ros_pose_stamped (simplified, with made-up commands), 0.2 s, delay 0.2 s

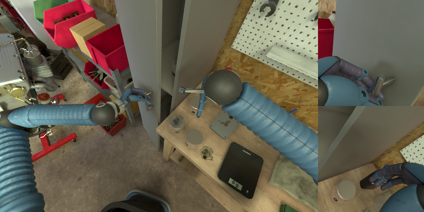R 670 -123 1179, 0 0 -100, 100 0 0, 116, tips 15 -27 139, 23 111 142, 6 111 142, -11 111 137. L 666 116 1078, 44 -71 -54, -85 -53 0, 15, tips 15 -18 144, 23 -47 141, 6 -48 142, -11 -55 138. Camera 309 -63 1677, 48 17 -86, 33 -95 0
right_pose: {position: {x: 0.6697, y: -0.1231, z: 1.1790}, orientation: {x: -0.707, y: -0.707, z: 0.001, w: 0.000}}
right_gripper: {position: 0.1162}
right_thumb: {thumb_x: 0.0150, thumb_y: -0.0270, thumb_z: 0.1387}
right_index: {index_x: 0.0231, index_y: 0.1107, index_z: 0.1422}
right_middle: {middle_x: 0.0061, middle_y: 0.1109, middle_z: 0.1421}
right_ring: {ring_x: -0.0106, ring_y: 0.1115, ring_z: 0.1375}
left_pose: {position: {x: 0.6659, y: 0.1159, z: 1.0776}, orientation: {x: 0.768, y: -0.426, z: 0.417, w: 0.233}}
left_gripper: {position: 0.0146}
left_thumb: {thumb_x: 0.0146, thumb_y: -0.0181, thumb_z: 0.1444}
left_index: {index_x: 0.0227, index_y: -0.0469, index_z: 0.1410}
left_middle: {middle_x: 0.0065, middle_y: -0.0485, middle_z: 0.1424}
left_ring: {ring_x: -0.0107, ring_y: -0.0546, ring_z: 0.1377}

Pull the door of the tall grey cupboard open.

right_pose: {position: {x: 0.6694, y: -0.1238, z: 1.1790}, orientation: {x: -0.707, y: -0.707, z: 0.001, w: 0.000}}
left_pose: {position: {x: 0.6619, y: 0.1184, z: 1.0783}, orientation: {x: 0.766, y: -0.430, z: 0.417, w: 0.234}}
left_gripper: {position: 0.0000}
left_thumb: {thumb_x: 0.0171, thumb_y: -0.0615, thumb_z: 0.1407}
left_index: {index_x: 0.0185, index_y: -0.0287, index_z: 0.1320}
left_middle: {middle_x: 0.0050, middle_y: -0.0353, middle_z: 0.1353}
left_ring: {ring_x: -0.0097, ring_y: -0.0480, ring_z: 0.1351}
